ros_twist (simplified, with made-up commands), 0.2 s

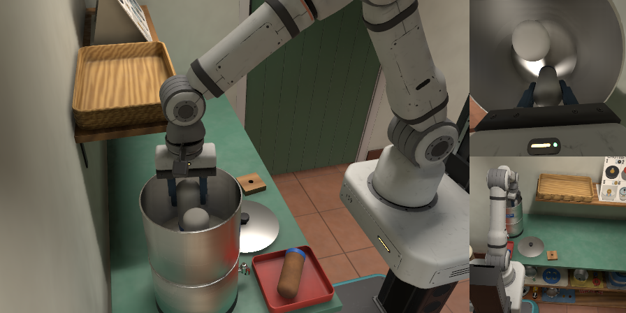R 587 -4 263, 0 0 -100, 99 -16 0, 46. Camera 664 576 797, -23 -77 -59, -96 27 2

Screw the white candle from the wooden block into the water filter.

twist: {linear: {x: 0.000, y: 0.000, z: 0.000}, angular: {x: 0.00, y: 0.01, z: -1.32}}
gripper: {position: 0.037}
